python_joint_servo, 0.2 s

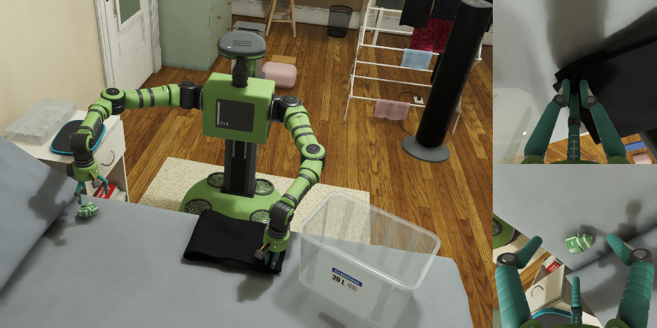R joints 99 60 -104 68 -83 87 -72, 525 -451 124, 0 0 -100, 98 -18 0, 102. L joints 85 28 -97 50 95 -79 -158, 614 244 40, 0 -4 -100, 1 -100 4, 18. Torso joints 376. Camera 1692 281 1222, -80 -11 -58, -18 98 6
right.servo_j([1.733, 1.041, -1.808, 1.184, -1.456, 1.511, -1.261])
right.gripper.move(0.102)
left.servo_j([1.480, 0.489, -1.687, 0.871, 1.652, -1.378, -2.758])
left.gripper.move(0.018)
torso.move(0.376)

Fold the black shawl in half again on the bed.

right.servo_j([1.733, 1.040, -1.808, 1.183, -1.456, 1.511, -1.262])
left.servo_j([1.480, 0.485, -1.687, 0.867, 1.653, -1.379, -2.758])
left.gripper.move(0.009)
